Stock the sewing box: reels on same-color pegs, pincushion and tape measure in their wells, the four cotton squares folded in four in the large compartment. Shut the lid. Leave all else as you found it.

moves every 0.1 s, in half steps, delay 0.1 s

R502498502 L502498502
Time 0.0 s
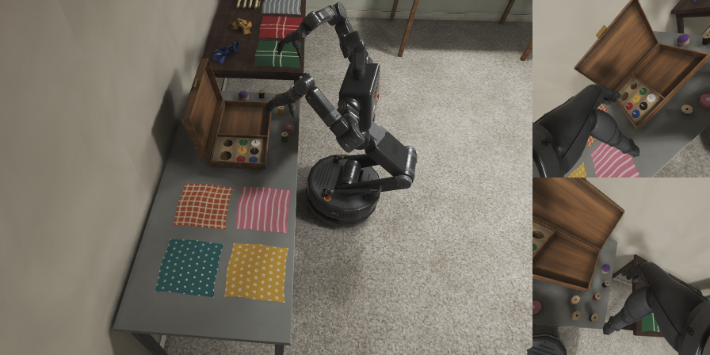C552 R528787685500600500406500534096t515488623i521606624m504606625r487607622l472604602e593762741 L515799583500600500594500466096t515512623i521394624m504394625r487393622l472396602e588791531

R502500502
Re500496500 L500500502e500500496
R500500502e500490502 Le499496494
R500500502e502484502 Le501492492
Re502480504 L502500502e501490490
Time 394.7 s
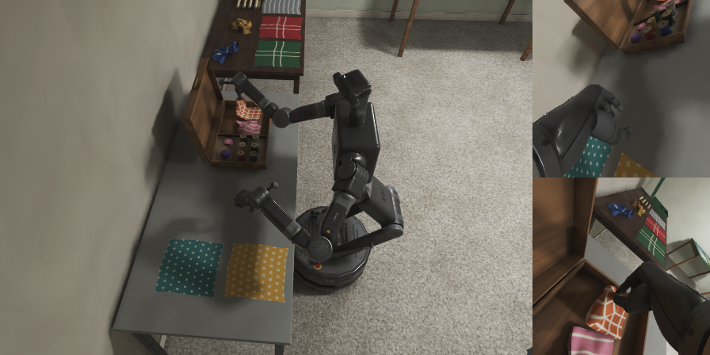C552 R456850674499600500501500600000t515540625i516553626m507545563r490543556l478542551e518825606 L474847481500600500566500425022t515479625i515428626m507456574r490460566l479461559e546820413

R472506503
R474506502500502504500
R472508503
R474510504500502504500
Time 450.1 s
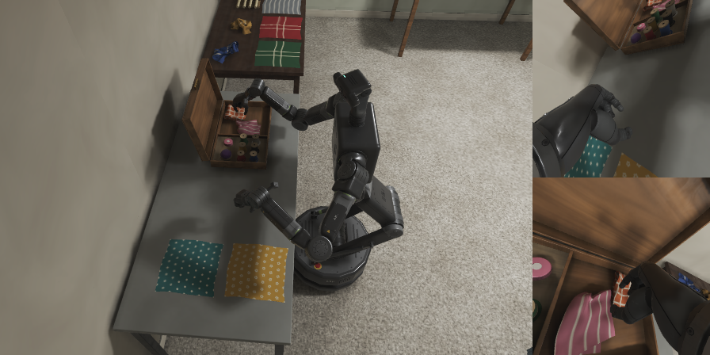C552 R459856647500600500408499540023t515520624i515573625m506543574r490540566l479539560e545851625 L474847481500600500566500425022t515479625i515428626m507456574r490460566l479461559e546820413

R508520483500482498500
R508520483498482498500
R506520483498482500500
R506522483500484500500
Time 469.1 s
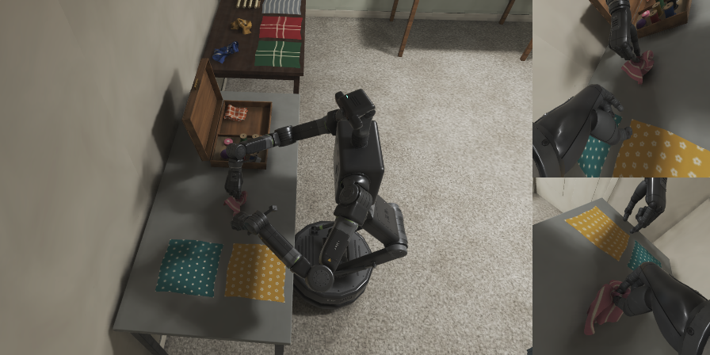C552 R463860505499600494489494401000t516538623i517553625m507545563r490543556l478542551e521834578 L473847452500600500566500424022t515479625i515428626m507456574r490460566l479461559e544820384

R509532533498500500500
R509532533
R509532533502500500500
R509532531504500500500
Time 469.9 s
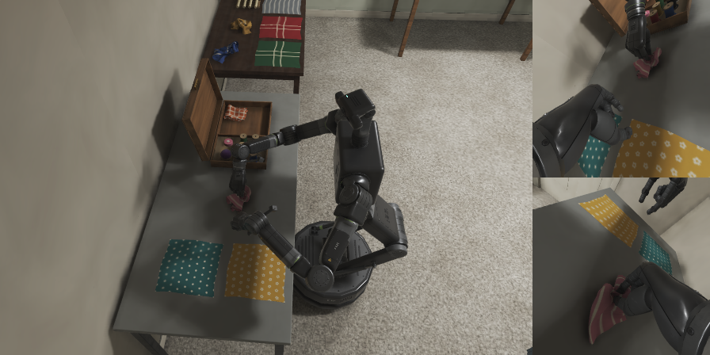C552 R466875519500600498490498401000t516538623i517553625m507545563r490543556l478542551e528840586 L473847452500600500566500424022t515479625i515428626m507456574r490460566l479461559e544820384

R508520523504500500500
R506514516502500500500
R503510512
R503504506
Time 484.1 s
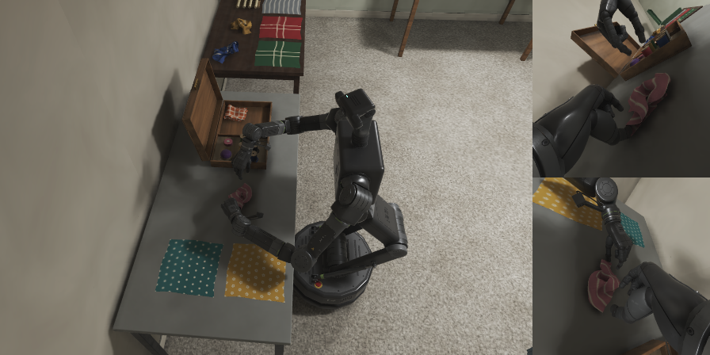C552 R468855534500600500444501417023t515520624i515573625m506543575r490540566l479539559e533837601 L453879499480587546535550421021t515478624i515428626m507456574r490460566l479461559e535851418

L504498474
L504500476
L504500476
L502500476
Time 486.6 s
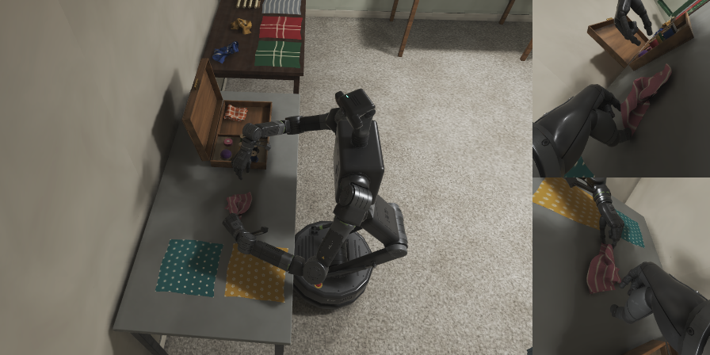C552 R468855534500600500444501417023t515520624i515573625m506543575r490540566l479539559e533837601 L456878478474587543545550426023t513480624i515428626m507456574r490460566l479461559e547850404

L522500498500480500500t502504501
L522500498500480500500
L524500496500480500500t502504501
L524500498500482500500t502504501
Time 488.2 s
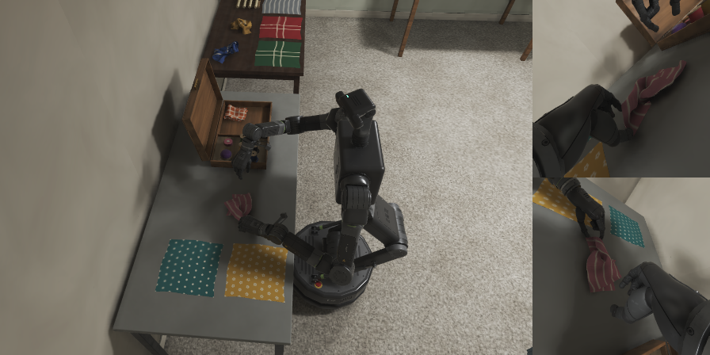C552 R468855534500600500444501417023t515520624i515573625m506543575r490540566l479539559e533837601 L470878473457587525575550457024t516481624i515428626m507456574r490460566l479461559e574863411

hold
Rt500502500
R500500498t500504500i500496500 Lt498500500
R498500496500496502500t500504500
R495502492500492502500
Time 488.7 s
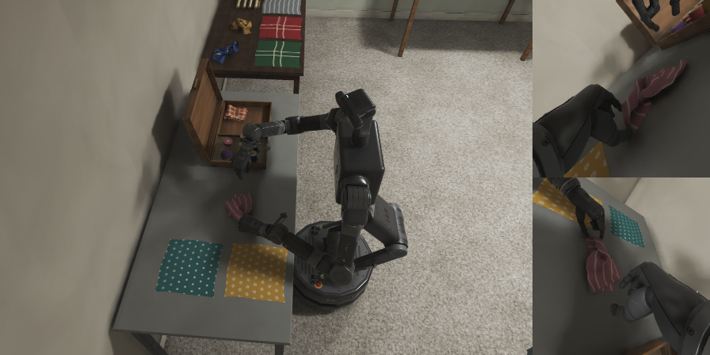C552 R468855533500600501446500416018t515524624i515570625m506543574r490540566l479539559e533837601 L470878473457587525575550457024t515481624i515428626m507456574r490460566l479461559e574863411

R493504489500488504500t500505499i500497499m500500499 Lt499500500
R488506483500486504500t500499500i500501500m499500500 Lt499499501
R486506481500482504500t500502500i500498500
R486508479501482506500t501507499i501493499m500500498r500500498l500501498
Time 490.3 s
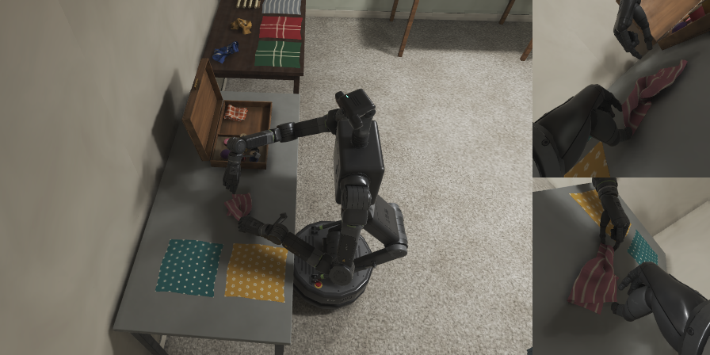C552 R456863517486599500494499400016t515525625i515569626m506543575r490540566l479539560e522833583 L470878473457587525575550457022t515479624i515428626m507456574r490460566l479461559e574863411

R488510479501482506500
R486512477500482504500
R486514479500482504500
R486518477501482506500
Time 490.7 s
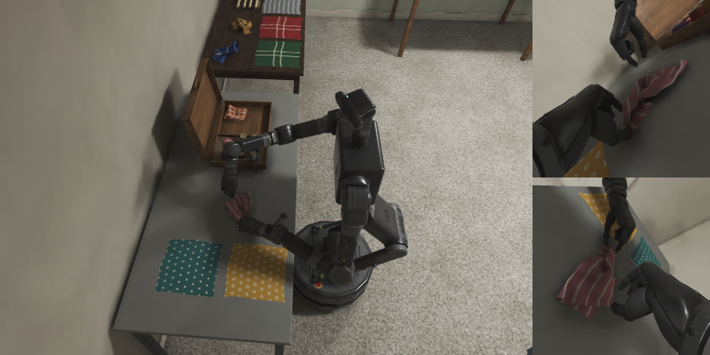C552 R452866511483599498509500400016t515525625i515569626m506543575r490540566l479539560e519831577 L470878473457587525575550457022t515479624i515428626m507456574r490460566l479461559e574863411

R486522477501484506500
R486524479501486506500
R486526479500486504500
R491530485500490504500
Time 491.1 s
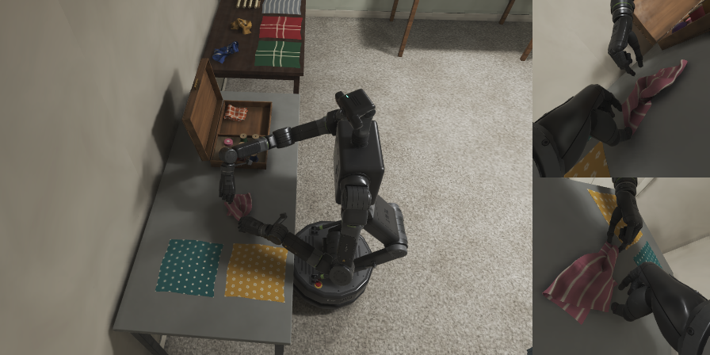C552 R449871507480598497518500402016t515525625i515569626m506543575r490540566l479539560e517829569 L470878473457587525575550457022t515479624i515428626m507456574r490460566l479461559e574863411

R495530492
R500526500500498502500
R502516500
R502508502
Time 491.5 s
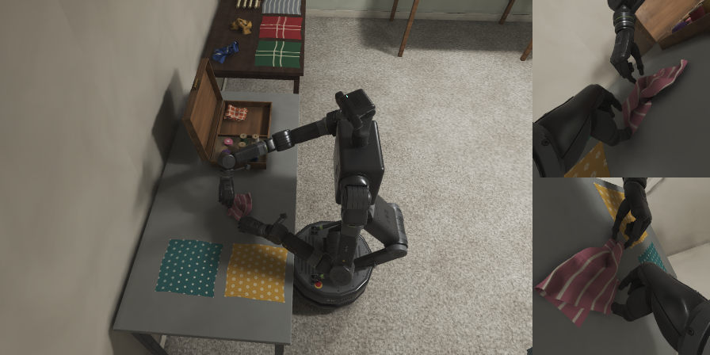C552 R448877506479598497521501402016t515525625i515569626m506543575r490540566l479539560e517830566 L470878473457587525575550457022t515479624i515428626m507456574r490460566l479461559e574863411

hold
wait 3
R502498502498500500500
R502498502496500498500
R502500502494498499500
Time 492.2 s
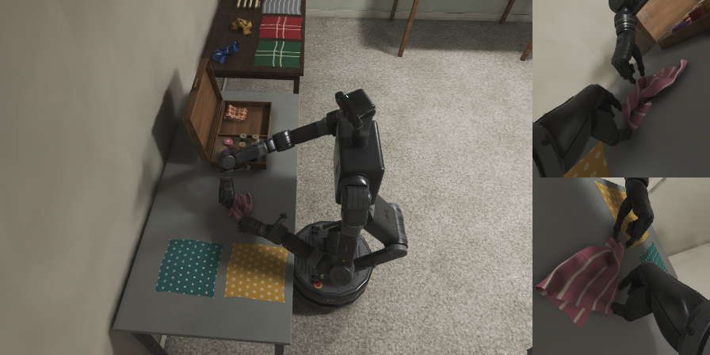C552 R448877506479598496521500402016t515525625i515569626m506543575r490540566l479539560e517830566 L470878473457587525575550457022t515479624i515428626m507456574r490460566l479461559e574863411

R502500502492496499500
R502500504490496499500
R502500504488496499500
R504500504488496499500
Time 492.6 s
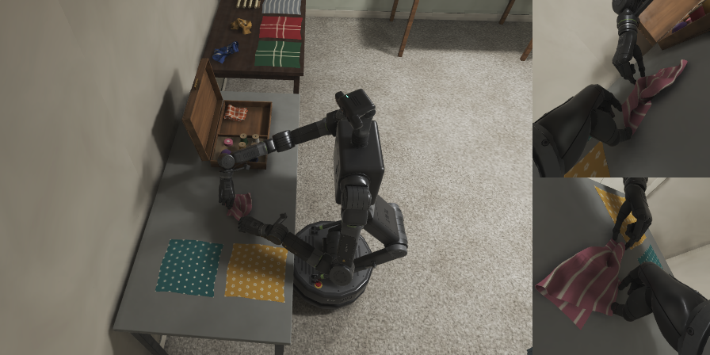C552 R448878506481598489523494403016t515525625i515569626m506543575r490540566l479539560e518831566 L470878473457587525575550457022t515479624i515428626m507456574r490460566l479461559e574863411

R504502504488496499500
R504502504488496499500
R504502504488496499500
R504502504488494499500
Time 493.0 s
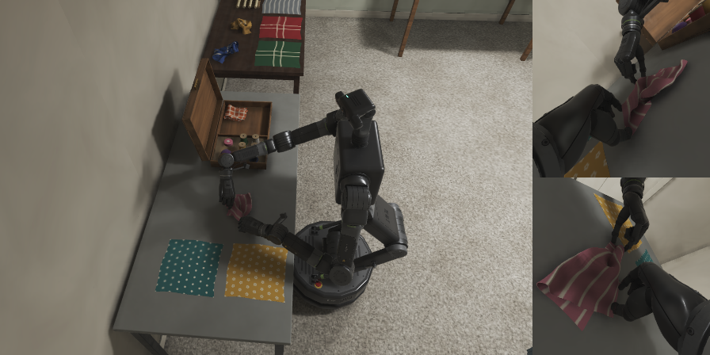C552 R449878506482596480526485404016t515525625i515569626m506543575r490540566l479539560e519832566 L470878473457587525575550457022t515479624i515428626m507456574r490460566l479461559e574863411

R502502504488494497500
R502500504490496499500
R502498502492498499500
R502500504494498499500
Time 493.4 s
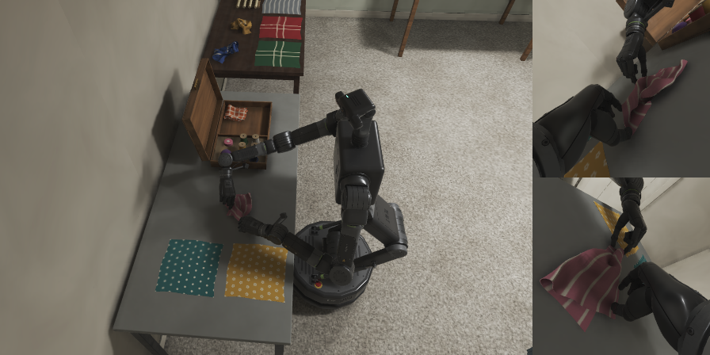C552 R449879506483595472529478407016t515525625i515569626m506543575r490540566l479539560e518832566 L470878473457587525575550457022t515479624i515428626m507456574r490460566l479461559e574863411

hold
R502498502
hold
hold
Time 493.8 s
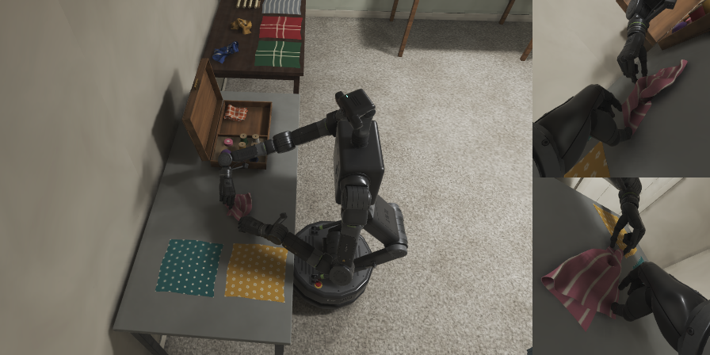C552 R449879506484594470529476407016t515525625i515569626m506543575r490540566l479539560e518832565 L470878473457587525575550457022t515479624i515428626m507456574r490460566l479461559e574863411

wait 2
R502500502
hold
R502502502
R502502502
R502502502
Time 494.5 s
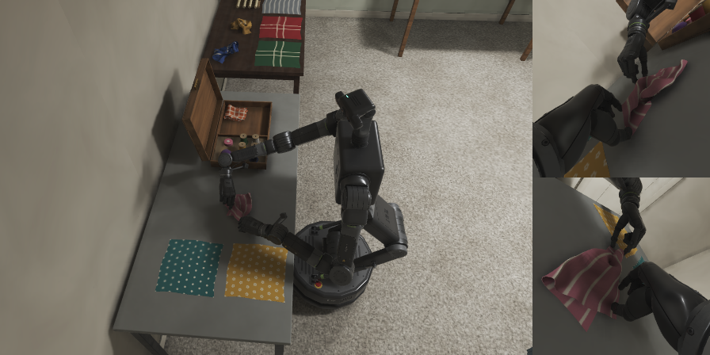C552 R449880506484594470529476407016t515525625i515569626m506543575r490540566l479539560e518832565 L470878473457587525575550457022t515479624i515428626m507456574r490460566l479461559e574863411

R502502502
hold
R502504502t501499500
R499502508
R495502515
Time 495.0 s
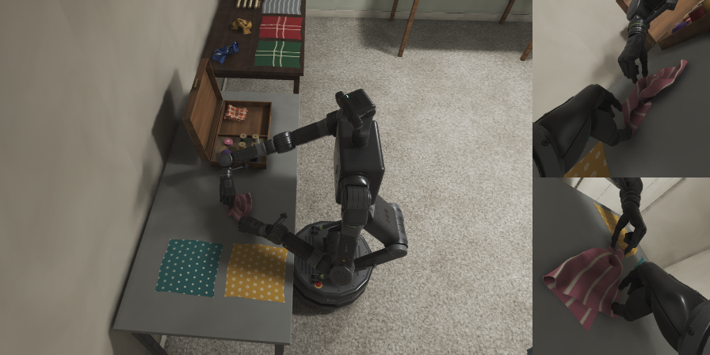C552 R449880506484594470529476407015t514526624i515569626m506543575r490540566l479539560e518831565 L470878473457587525575550457022t515479624i515428626m507456574r490460566l479461559e574863411

R494502519
R494502521t501496501
R492502523
R492500523t501494501
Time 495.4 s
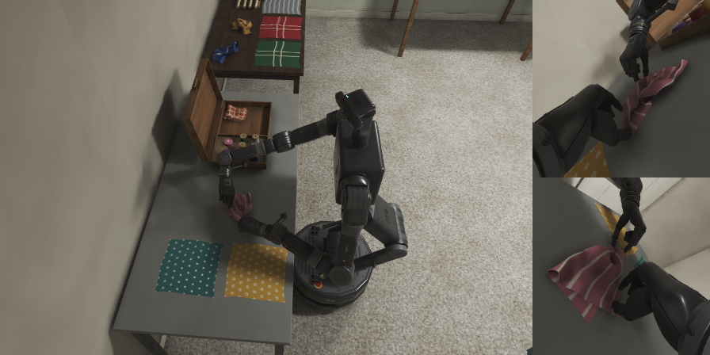C552 R448880509484594470529475408013t515528624i515569626m506543575r490540566l479539560e517830565 L470878473457587525575550457022t515479624i515428626m507456574r490460566l479461559e574863411

R492502523
R494502523t500494501
R494502523t500493501
R494502523
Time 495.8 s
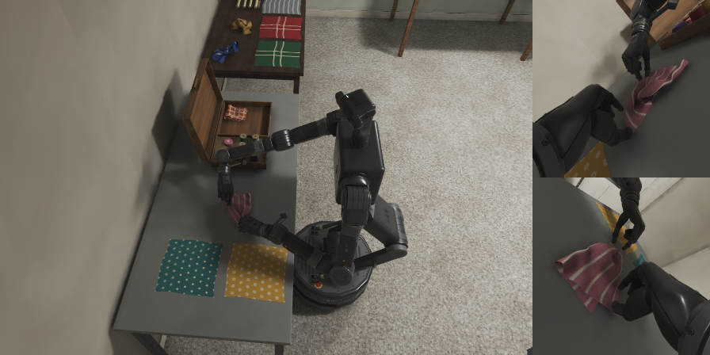C552 R446880513484594470529476408014t515527624i515569626m506543575r490540566l479539560e516827565 L470878473457587525575550457022t515479624i515428626m507456574r490460566l479461559e574863411

R495502515t500492501
hold
Rt500492501
hold
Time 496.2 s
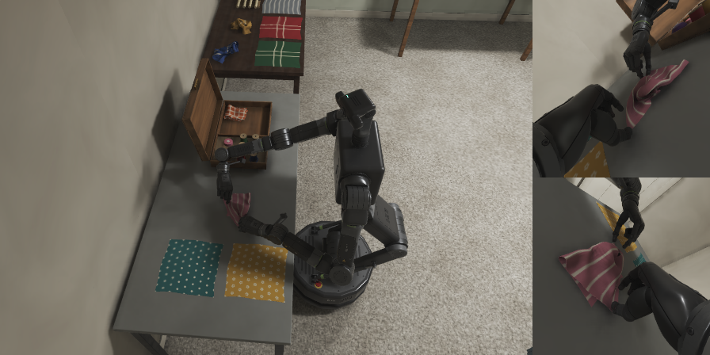C552 R445880515484594470529476408015t515526624i515569626m506543575r490540566l479539560e515826564 L470878473457587525575550457022t515479624i515428626m507456574r490460566l479461559e574863411

Rt500492501
hold
Lt500499500i500503499
Rt500492501 L500496504498500498500t500494499i501508498m500500499r500500498l500500499
R501504506502498502500 L498494504498500496500t500499500i500502499m499500500r499500500l500500501
L497490506495500492500t500496500i500504500m500500499r500500499l501500500
R502504504504498502500 L497490506495500490500t500501501i500496501m500500501r500500501l501500501
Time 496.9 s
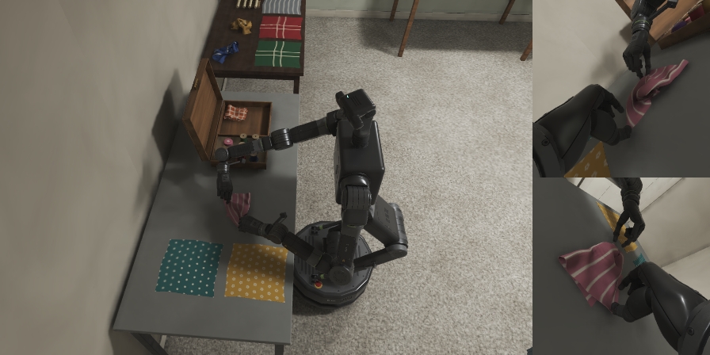C552 R445880515484594471530477408016t515525624i515569626m506543575r490540566l479539560e515825564 L470878473459588524576547456017t515476624i515432625m506456573r490460565l479461559e572863411

R502504504506498501500 L495488507493502489500
R502504504506498501500 L495488507493502487500
R502504504506498503500 L495486507491500487500
R502504504506496503500 L497488506493500487500
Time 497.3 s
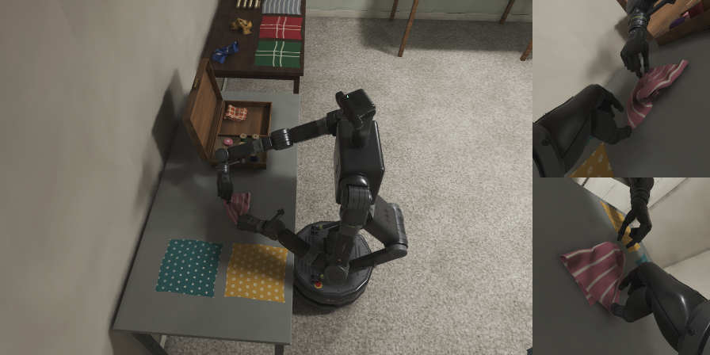C552 R445880515483595474532480407017t515524624i515569626m506543575r490540566l479539560e515826564 L469876474466592520579539453019t515477625i515429625m506456574r490460566l479461560e566862412

L495486509493500489500
R502504504504498502500 L495488507493502487500
R502504504506498501500t501495502 L495486507491502487500
R502504504506496503500 L495486507491500487500
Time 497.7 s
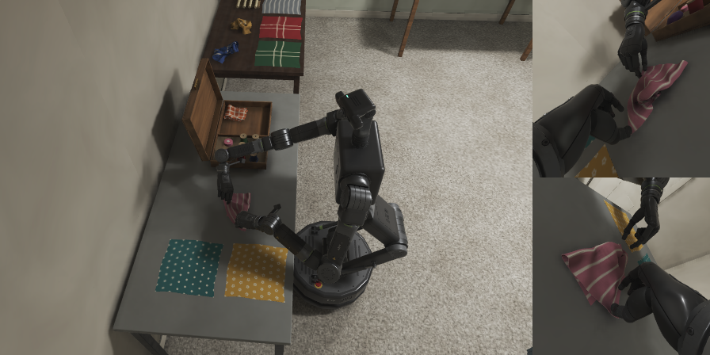C552 R445881515482596477534484407018t515523624i515569626m506543575r490540566l479539560e515826564 L468874475475596515582529451019t515477625i515429625m506456574r490460566l479461560e558861413

R502504504506496503500t501495501 L495488507493500487500
R502506504506498501500 L495488507493500487500
R502506504506498501500t501496500 L495488507493500489500
R502504504506498501500 L495490509493502489500
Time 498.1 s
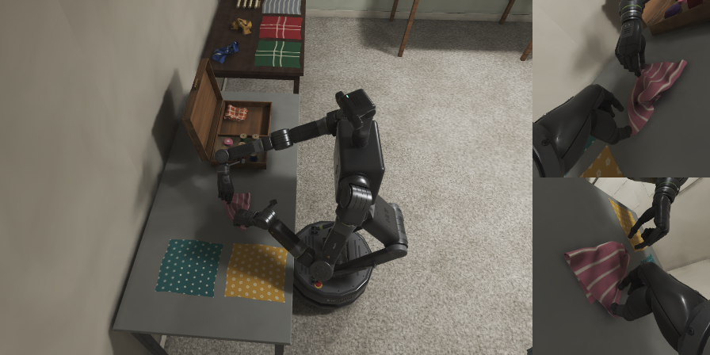C552 R446881514481596481536489408018t515524625i515569626m506543575r490540566l479539560e515825564 L467872476484598510584519450019t515477625i515429625m506456574r490460566l479461560e551859415

R502504504504496502500 L495494509493502487500
R502504504504496502500 L493498511491500487500
R502504504506498503500 L493500513491500487500
R502504504506498503500t500497501 L493504511493500489500
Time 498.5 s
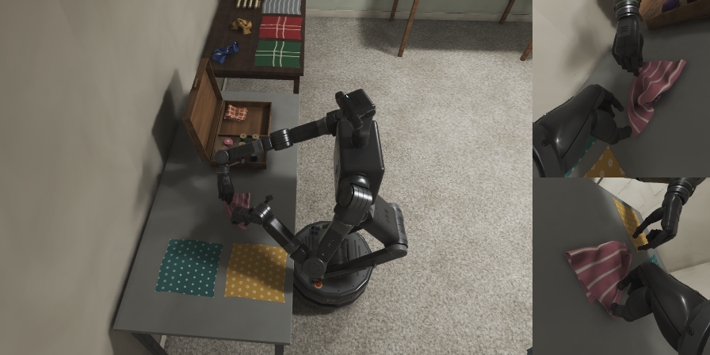C552 R446881514480597484539493408018t516524625i515569626m506543575r490540566l479539560e515825563 L466872477493600504585508448019t515477625i515429625m506456574r490460566l479461560e544857418

R502504504506498501500t500497500 L495508509493500489500
R502504504504496502500 L497518508495500492500
R502504504504496502500t500497500 L498526504498500496500
R504504504504498504500 L500528502
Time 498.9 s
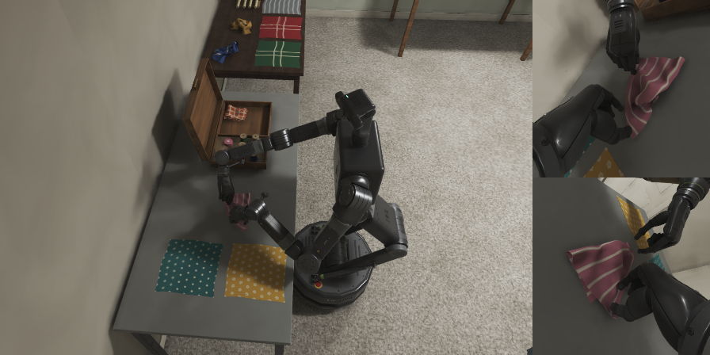C552 R446881514479597487541497409017t516524624i515569626m506543575r490540566l479539560e515825563 L465874478500600500586500448019t515477625i515429625m506456574r490460566l479461560e541856421

R504502504506498501500 L502526502
R502502504504498502500 L502520502
L502512502
R502502504t500499500 L502504502
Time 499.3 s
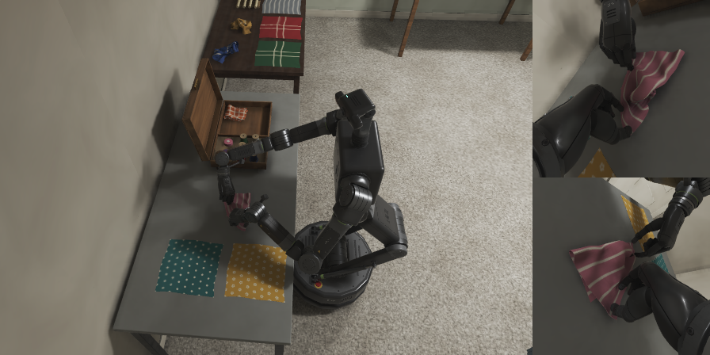C552 R446881514478597490542500409019t515523625i515569626m506543575r490540566l479539560e515825563 L465880478500600500586500448019t515477625i515429625m506456574r490460566l479461560e543858421

L502500502
Rt500501500
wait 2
Rt500501500i501500499
R502504504 L502500500500500504500
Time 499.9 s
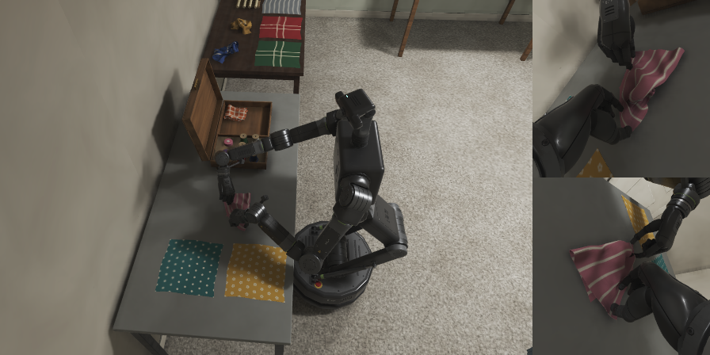C552 R446881515478597490542500409018t515523625i515569625m506543575r490540566l479539560e515825563 L465880479500600500586500448019t515477625i515429625m506456574r490460566l479461560e543858421

Rt500502500 L502504500
R502504502
Rt501506499i500496500m500500499r500500499l500500499 L500502502
Rt501511498i500491499m500500497r500500497l500500497 L500502502
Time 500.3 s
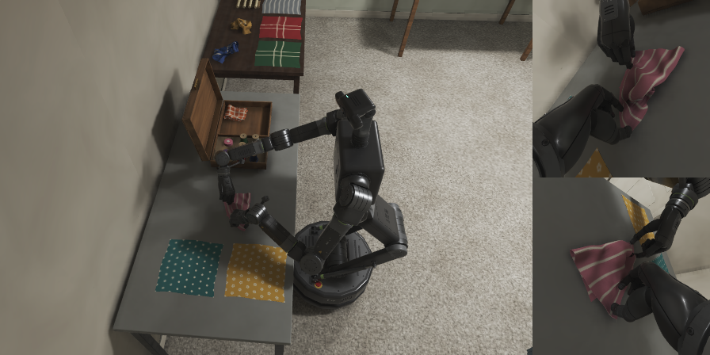C552 R446882515477597490542501409017t515524624i516569625m506543574r490540566l479539559e515825563 L465881478498600500586502448019t515477625i515429625m506456574r490460566l479461560e544858420

Rt501514497i501488498l501500497
Rt501509498i501491498m500500497r500500497 L502500500
Rt499492501i499506501m500500502r500500502l500500502 L502502502
R500502504500500500500i498511502r500500502
